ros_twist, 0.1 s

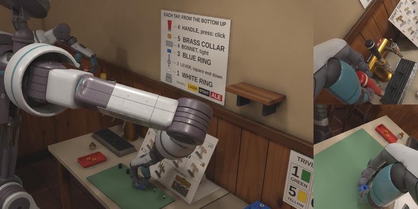R 403 -239 37, 1 0 -100, -12 99 0, 9, tips 22 42 153, 33 73 155, 9 71 155. L 545 337 404, 0 0 -100, -73 68 0, 20, tips 22 -37 153, 33 -78 154, 9 -76 154. Camera -506 -1230 947, 66 65 -37, 70 -71 0

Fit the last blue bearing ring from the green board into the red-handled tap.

right_twist: {linear: {x: -0.007, y: -0.004, z: 0.076}, angular: {x: 0.00, y: 0.00, z: 0.00}}
right_gripper: {position: 0.000}
right_thumb: {thumb_x: 0.000, thumb_y: 0.000, thumb_z: 0.000}
right_index: {index_x: 0.000, index_y: 0.000, index_z: 0.000}
right_middle: {middle_x: 0.000, middle_y: 0.000, middle_z: 0.000}
left_twist: {linear: {x: 0.000, y: 0.000, z: 0.000}, angular: {x: 0.00, y: 0.00, z: 0.00}}
left_gripper: {position: 0.004}
left_thumb: {thumb_x: 0.000, thumb_y: 0.000, thumb_z: 0.000}
left_index: {index_x: 0.000, index_y: 0.000, index_z: 0.000}
left_middle: {middle_x: 0.000, middle_y: 0.000, middle_z: 0.000}
